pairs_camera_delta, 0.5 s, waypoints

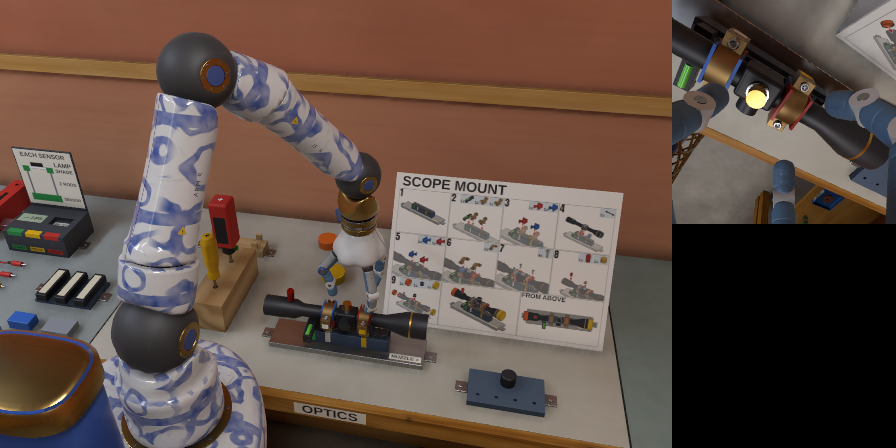R 44 124 1176, 4 80 60, 98 8 -17, 71, tips 0 -50 147, 35 20 146, -35 20 147. Base. Camera 915, -3 -82 -57

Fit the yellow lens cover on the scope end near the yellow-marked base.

position x=-27 y=-76 z=+81 rotation rx=+16.6 ry=-21.5 rz=-24.7 grip=+7 thumb thumb_x=+0 thumb_y=+2 thumb_z=+0 index index_x=+6 index_y=+3 index_z=+0 middle middle_x=-6 middle_y=+4 middle_z=+0 | base forward=+0 left=+0 turn_left=+0.0
